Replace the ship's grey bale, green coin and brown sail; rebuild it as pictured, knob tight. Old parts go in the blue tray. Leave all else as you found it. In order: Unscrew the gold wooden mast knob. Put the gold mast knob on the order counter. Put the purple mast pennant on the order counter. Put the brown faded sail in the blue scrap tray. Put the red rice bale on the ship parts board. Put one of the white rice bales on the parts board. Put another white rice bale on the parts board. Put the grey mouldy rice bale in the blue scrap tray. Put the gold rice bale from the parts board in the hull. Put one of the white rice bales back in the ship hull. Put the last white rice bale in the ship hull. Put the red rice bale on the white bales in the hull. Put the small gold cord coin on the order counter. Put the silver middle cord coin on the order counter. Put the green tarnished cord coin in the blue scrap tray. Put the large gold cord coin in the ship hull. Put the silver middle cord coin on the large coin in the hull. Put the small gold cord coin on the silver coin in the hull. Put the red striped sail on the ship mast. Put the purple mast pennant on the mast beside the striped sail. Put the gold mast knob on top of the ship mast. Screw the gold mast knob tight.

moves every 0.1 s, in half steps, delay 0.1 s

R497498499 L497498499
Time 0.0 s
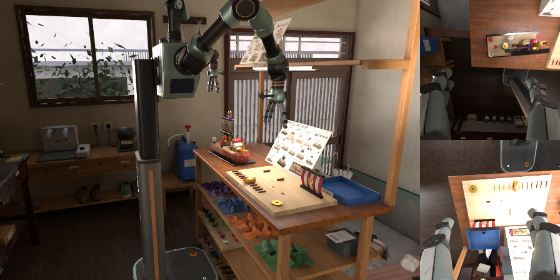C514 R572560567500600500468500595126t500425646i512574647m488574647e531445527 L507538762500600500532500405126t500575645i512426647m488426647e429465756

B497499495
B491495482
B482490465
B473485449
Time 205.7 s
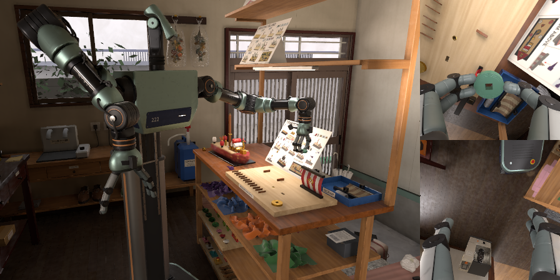C514 R439590432500600501574500567126t500425646i512574647m488574647e386475454 L614603587499600500572501570042t500529629i512471630m488470631e555549639

B523478469
B515486479
B508493489
hold
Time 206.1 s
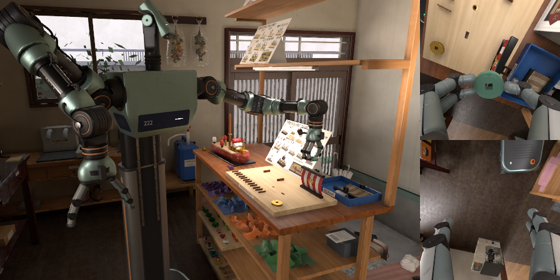C514 R428590422500600501579499562126t500425646i512574647m488574647e377475448 L614603564499600500576501564042t500529629i512471630m488470631e559548621

L503502508
hold
hold
hold
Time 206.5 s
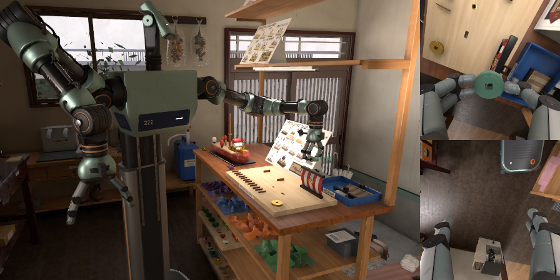C514 R429590423500600500578500562126t500425646i512574647m488574647e378475448 L615603565499600499576502564042t500529629i512471630m488470631e559549621

hold
hold
hold
hold
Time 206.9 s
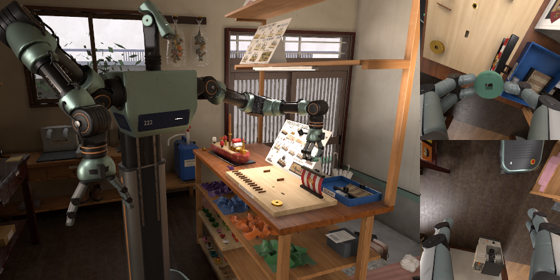C514 R429590423500600500579500562126t500425646i512574647m488574647e378475448 L615603565499600499576501564042t500529629i512471630m488470631e559549621

hold
L510506511500484500500
L527514523499468498500
L546522535499452496500
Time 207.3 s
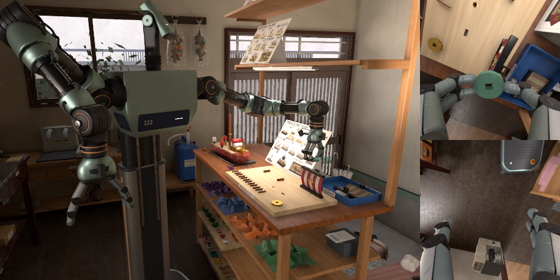C514 R429590423500600500579500562126t500425646i512574647m488574647e378475448 L618605567499600499569501573042t500529629i512471630m488470631e559550620

L560528547499440496500
L567538554500434494500
L565546554501432491500
L560556554501432489500
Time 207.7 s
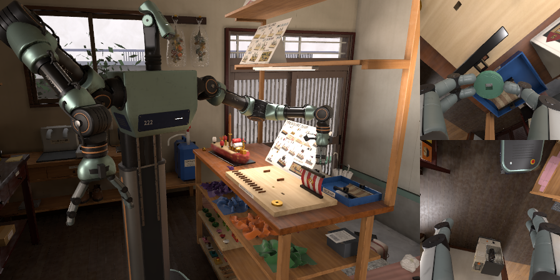C514 R429590423500600500579500562126t500425646i512574647m488574647e378475448 L632613577503600499529500596042t500529629i512471630m488470631e559555615

L553564550502432487500
L540570543501434485500
L529572537501438483500
L517562526501452485500
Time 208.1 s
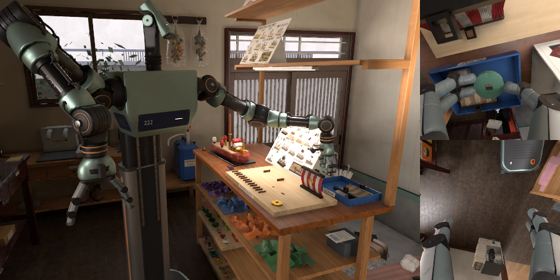C514 R429590423500600500579500562126t500425646i512574647m488574647e378475448 L641628586512599503482499598042t500529629i512471630m488470631e559561609

L506544513502466489500t500498500m500503499
L501522504502482493500
hold
L498498501
